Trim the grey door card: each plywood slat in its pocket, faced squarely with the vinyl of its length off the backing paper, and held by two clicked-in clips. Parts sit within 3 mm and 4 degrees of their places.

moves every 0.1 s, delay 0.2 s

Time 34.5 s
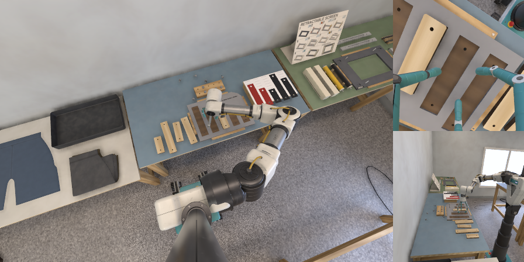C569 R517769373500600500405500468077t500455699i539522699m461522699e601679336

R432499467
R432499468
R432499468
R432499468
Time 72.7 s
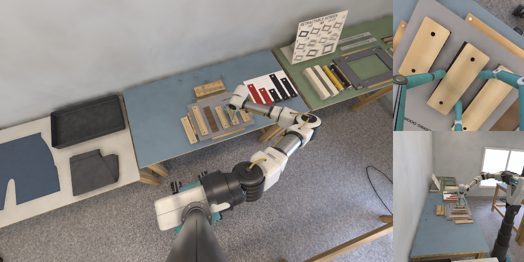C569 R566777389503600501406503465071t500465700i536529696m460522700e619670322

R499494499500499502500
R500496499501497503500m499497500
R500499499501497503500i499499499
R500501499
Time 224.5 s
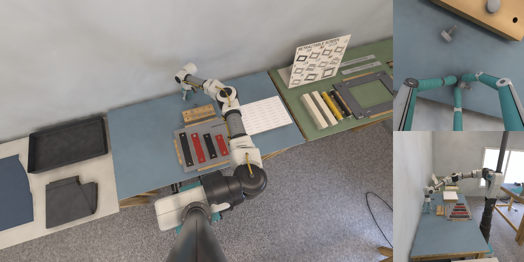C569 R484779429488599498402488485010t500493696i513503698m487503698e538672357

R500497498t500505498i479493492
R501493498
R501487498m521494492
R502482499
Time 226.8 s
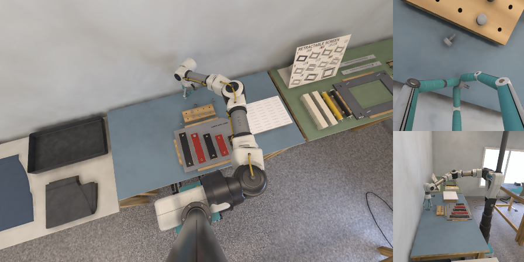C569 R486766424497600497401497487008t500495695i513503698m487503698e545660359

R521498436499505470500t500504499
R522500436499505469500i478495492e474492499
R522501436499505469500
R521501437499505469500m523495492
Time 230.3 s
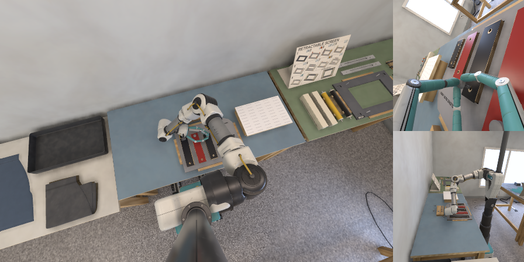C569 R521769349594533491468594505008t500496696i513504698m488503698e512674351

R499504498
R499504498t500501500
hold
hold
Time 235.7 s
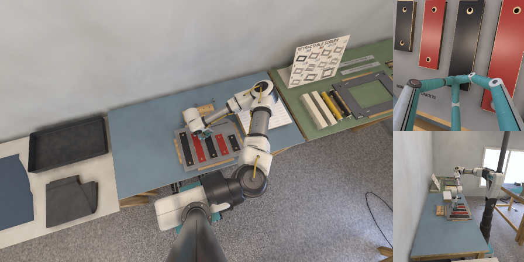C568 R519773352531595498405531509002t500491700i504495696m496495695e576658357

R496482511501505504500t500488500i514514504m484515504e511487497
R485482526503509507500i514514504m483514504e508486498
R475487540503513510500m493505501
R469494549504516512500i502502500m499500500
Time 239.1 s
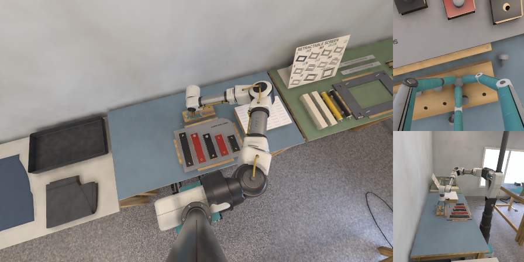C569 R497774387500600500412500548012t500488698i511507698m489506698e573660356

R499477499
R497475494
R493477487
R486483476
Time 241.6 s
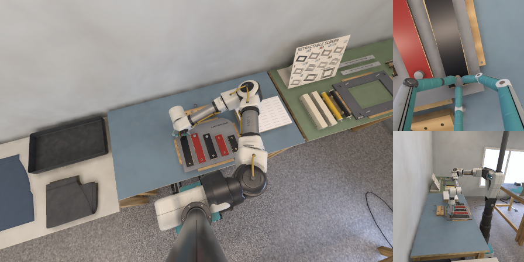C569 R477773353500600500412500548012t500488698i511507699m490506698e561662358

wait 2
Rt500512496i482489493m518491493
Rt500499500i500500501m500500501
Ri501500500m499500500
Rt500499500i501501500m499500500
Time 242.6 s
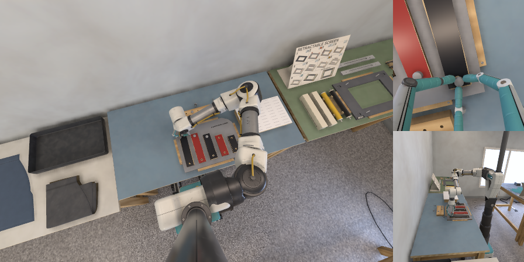C569 R477773353500600500412500548018t500486698i514509699m487508699e561663358

Ri504502501
hold
Rt500499500
hold
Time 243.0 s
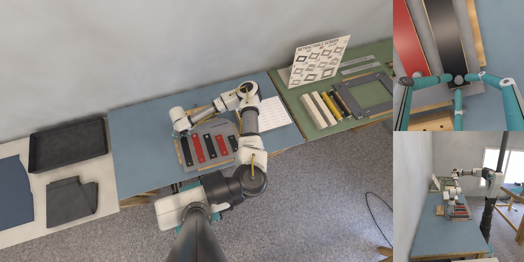C569 R477773353500600500412500548030t500478699i519511700m482511699e561663358

hold
R498497500498500495500t500504501i496497500m503498501
R497495500495500491500
R496493500493500487500t500505500i495497500m504498500
R496492499493500486500t500506500i495497500m505497500
R497494499495499490500t500506500i495497500m505497500
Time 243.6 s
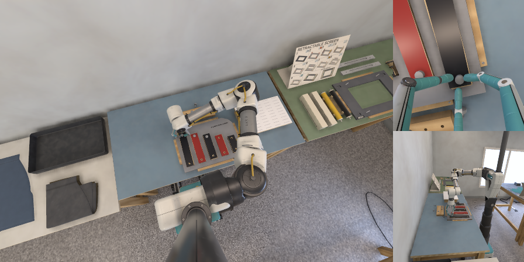C569 R477772353508600496413509548022t500483700i515508700m485509700e555662359

R498497498t500505500i495497500m505497500
R499500498499500498500t500506500i495497500m505497500
R500502499t500506500i495497500m505497500
R500507499t500506500i495497500m505497500
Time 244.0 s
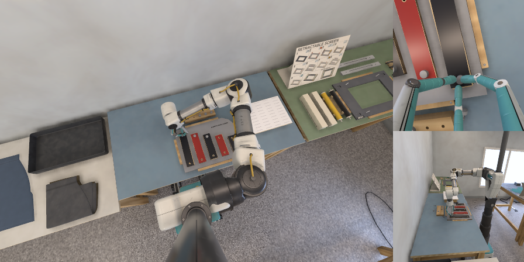C569 R478771352516598491414519547006t500491700i508504700m491505700e549661360

R500512499t500505500i495497500m505497500
R500515499t500504498i496498498m504498498
R501520498t500506498i493498498m507498498
Rt500507497m507498498
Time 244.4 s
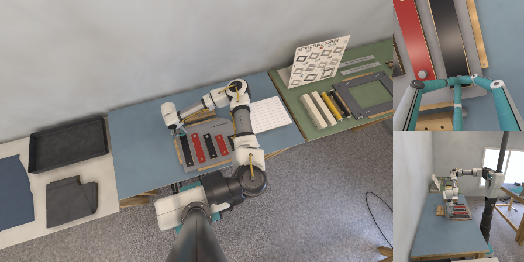C569 R477772354516598492414518547000t500493701i506501699m493501699e548662360

R503518497t500511497i489498498m511498498
Rm511498498
hold
hold
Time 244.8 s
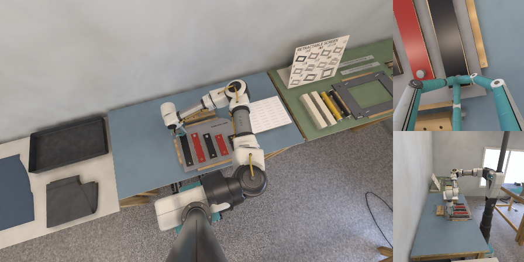C568 R476773355516598492413518547000t500492700i505499697m493500698e547663361

R503511497t500509497i493500499m509499499e500501500
R504504498t500500498i501504500m500504500e503498500
R509494503500503500500t500490499i511510502m491509502
R516485511502506501500t500486500i514511502m487511502
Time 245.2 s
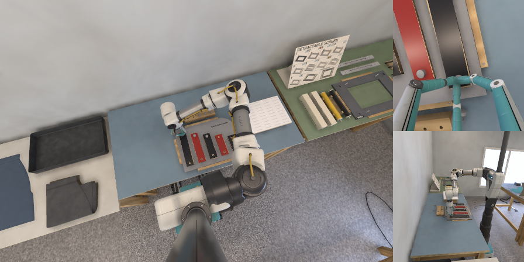C569 R477773355516598492414518547000t500492700i505500697m494500697e547661361

R526483525504510503500i514511503m487509502
R535487537505513504500i507505501m494504500
R542495545505514504500i501501500m499501500
R545498548505514504500i499499500e549495491
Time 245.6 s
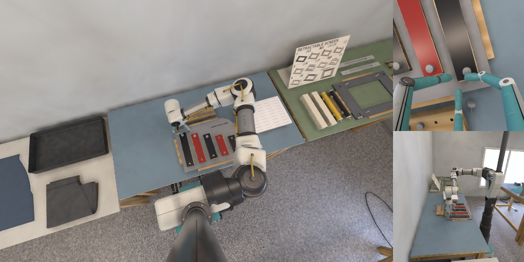C569 R484769361513599493418515555031t500479700i520512700m481511700e558659359

R546498549505514504500e545494490
R545498549505514505500e545494488
R545499549505514505500
R545499548505514504500
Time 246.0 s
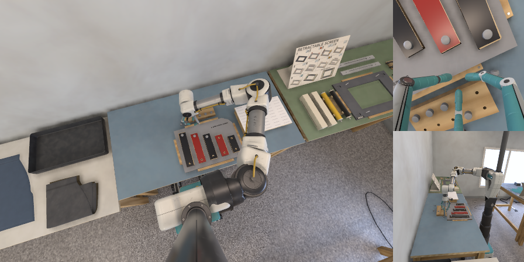C569 R501769379506600497429507570030t500479700i519511700m481511699e573657356

R545499549506515504500
R545499549506515504500
R545499549506515504500e526500488
R545499549505514504500e522501489
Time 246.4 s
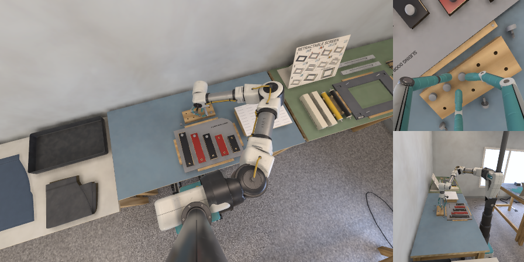C569 R513769394502600502440500580030t500479700i519511700m481511699e584657351

R545498549505514504500e517499491
R544500547505514504500
R537504540505513504500
R529509531505511504500
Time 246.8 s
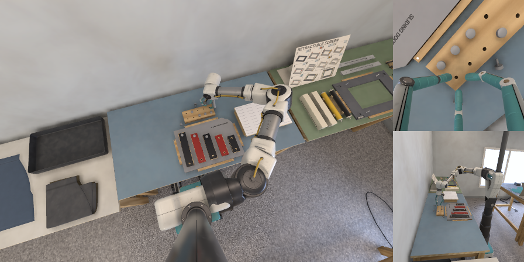C569 R528769411498600507454493589030t500479700i519511700m481511699e590657348

R517509518
hold
R502500502
hold
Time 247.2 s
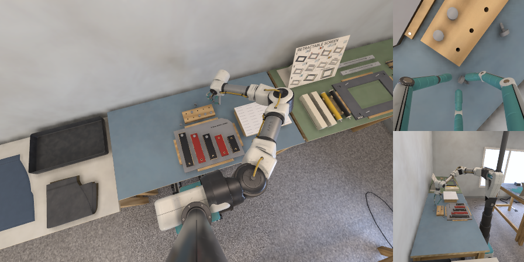C569 R535773419495599511463488592030t500479700i519511700m481511699e592660347

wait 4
R499498498
hold
hold
R499505499500502500500
R499512500500503500500
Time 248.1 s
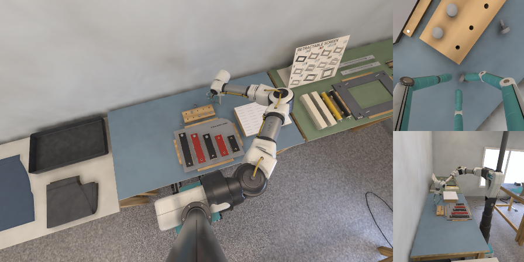C569 R535773419495599511463488592030t500479700i519511700m481511699e592660347

R498516500
R498515501500502500500
R498513501
R499511500
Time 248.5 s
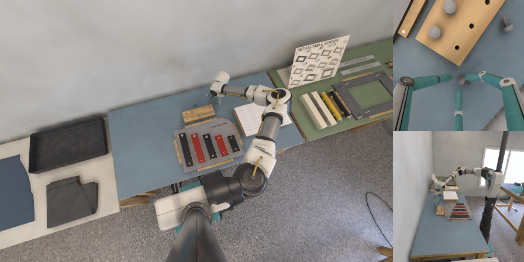C569 R535777420496599511466488593030t500479700i519511700m481511699e590662347

R500507499
hold
hold
R499500499t500503500i498498500m502498500
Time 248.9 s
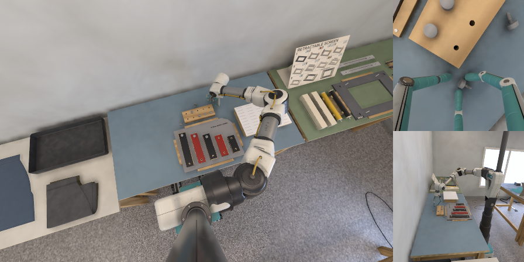C569 R535780420495599511466488593030t500479700i519511700m481511699e589664348

R499500499t500505500i496497500m504497500
Ri496497500
Rt500505500i495498500m504498500
Rt500505500i495498500m504498500
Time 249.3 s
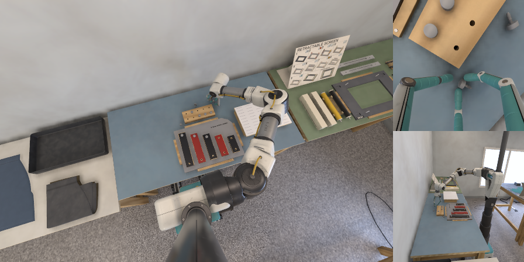C569 R535780420496599511466488593022t500483699i515508700m484509699e589664348

Rt500501500i498500500m501500500
Rt500503498i493497497m507497497
Rt500508496i486493494m514493494
Rt500514495i479489491m521488491
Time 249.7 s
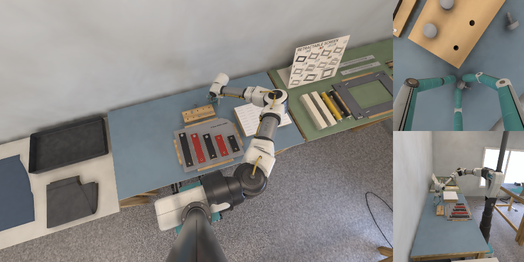C569 R535780420495599511466488593018t500487699i514507700m485508700e589664348

Rt500511496
Rm521492492
Rt500506498
Rm521493492
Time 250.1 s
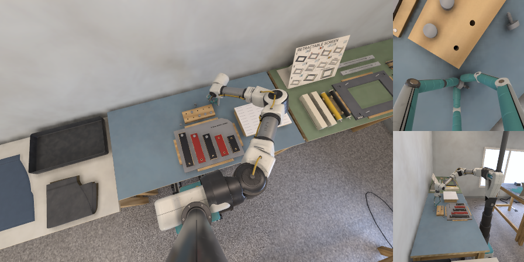C569 R535781420495599511466488593009t500494696i512504698m486504698e589664348

R500493498
R500487497
R500482497
R500481497m521494492e505491499
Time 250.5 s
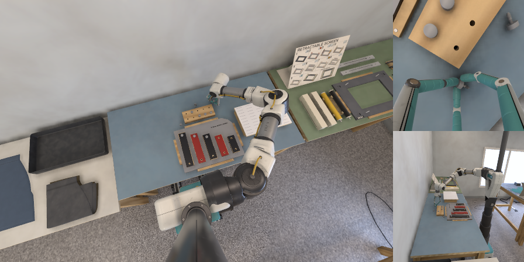C569 R535779420495599511466488593009t500494696i512503698m486504698e590664347

R500486497e503493500
R499492497i479493492e500495501
hold
hold
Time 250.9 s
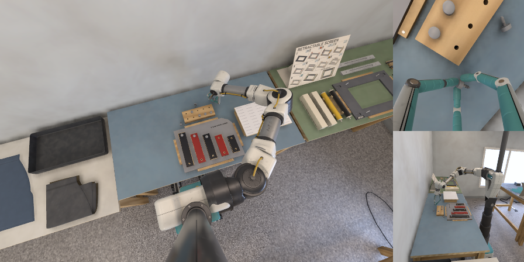C569 R536774419495599511466488593009t500494696i513503698m487504698e591660347

Ri479494492
hold
R500492497499500499500
R501479494497499497500
R504472483492498493500
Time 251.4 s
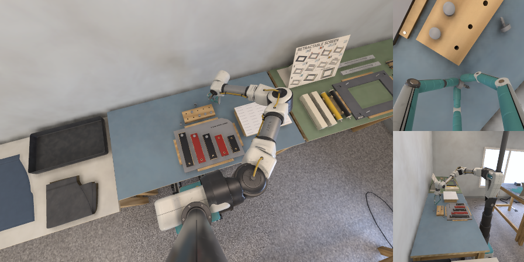C569 R536774419496599511466488593009t500494696i512503698m487504698e591660347

R509474467484496488500m522494492
R513484452477494484500
R516491444473492481500e476494512
R517497440471492480500t500505498i478494492e469499515
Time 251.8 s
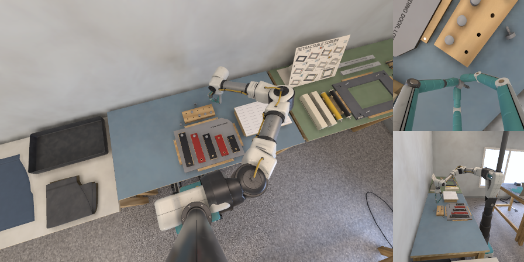C569 R539766410506600497462505592009t500494696i513503698m487505698e589656348

R518499438471492479500i478495492
R519501438470492479500
R519502437469493480500
R520503437468494482500e468522510
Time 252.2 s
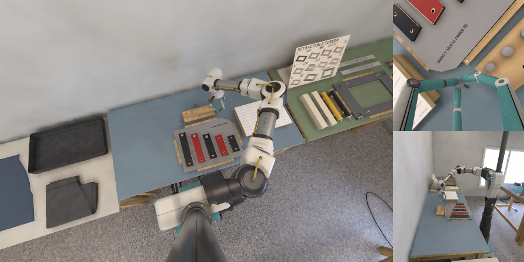C569 R546765388529590467459542581009t500494696i512504698m487505698e581656352

R519503437468495483500e469524508
R520503437468495483500
R520504436468495483500
R518507442470496484500
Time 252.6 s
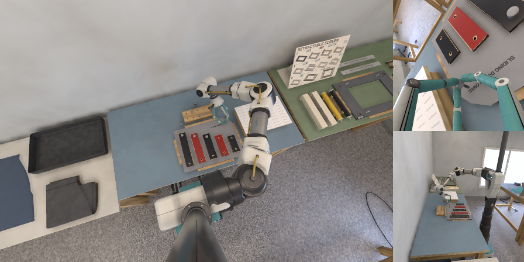C569 R554765366548565441466575557009t500494696i512504698m487505698e572663355

R515512452474497487500m522494492
R509513467481498491500
R505509481
Ri477495492
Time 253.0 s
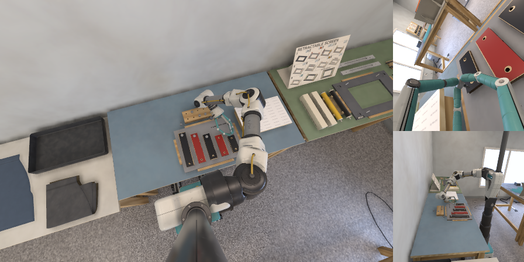C569 R560767348558537428478593529009t500494696i512504698m487505698e565675355

R500500496499499499500
hold
hold
R499503498502500498500i477495491
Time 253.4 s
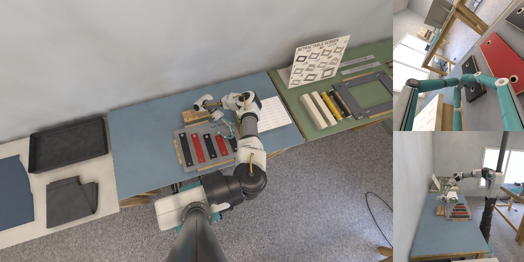C569 R561768346560532427479595525009t500495696i512504698m487505698e563677354

R499507497504500496500m523495492
R500507497
R501505497
R503503497501500499500
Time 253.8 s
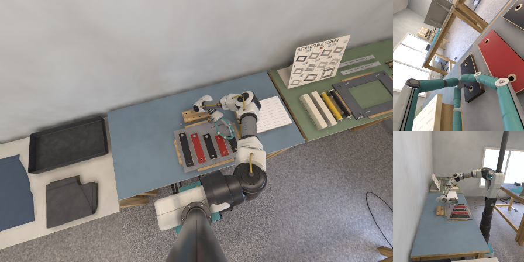C569 R561770346561533428482594528009t500495696i512504698m487505698e562678354

R503502497e498501500
R502502497t500504499
R500503498
R499504499
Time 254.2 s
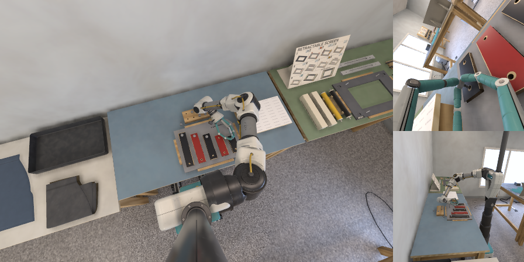C569 R562771346561532428483594528009t500495696i512504698m487505698e562679354

R499504499i477496491
hold
hold
R499499499
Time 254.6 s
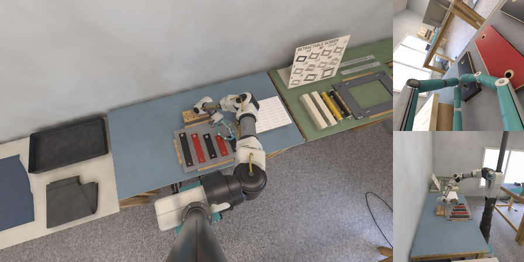C569 R562773346561532428483594528009t500495696i512504698m487505698e561680354

hold
hold
hold
Rt500502499i488498496m512497496
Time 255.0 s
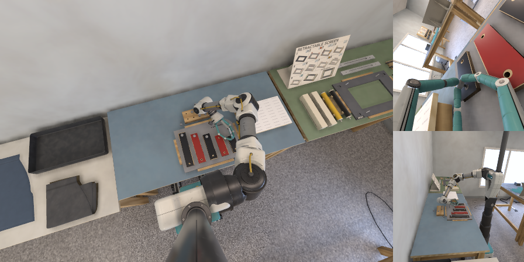C569 R562773346561533428483594528009t500495696i512504698m487505698e561680354

R499498499t500499500i500500501m500500501
R499497499i501500500m499501500
Rt500498500i501501500m499501500
R500497498t500498500i501501499m499501499
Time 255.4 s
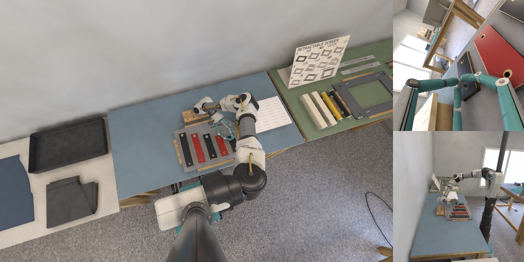C569 R562773346561533428483594528012t500494696i514505699m485506699e561680354

R500496498501500501500t500497500i502502499m498501499
R501490498507500506500t500491502i505504500m495504500
R501483498514500512500t500489503i504504501m496504501
R503482497521500518500t500490502i502503501m499503501
